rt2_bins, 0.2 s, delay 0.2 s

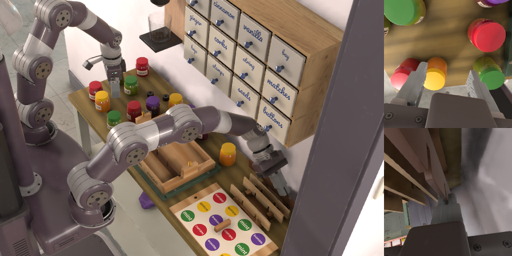R 599 -422 70, 9 -72 -69, 99 -1 13, 4. L 388 260 109, 0 0 -100, -35 -94 0, 65. Base. Camera -298 -1073 1357, 45 56 -70, 81 -59 4

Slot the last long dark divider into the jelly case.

0 121 145 142 128 108 126 255 128 128 128 128 128 128 79 128 128 128
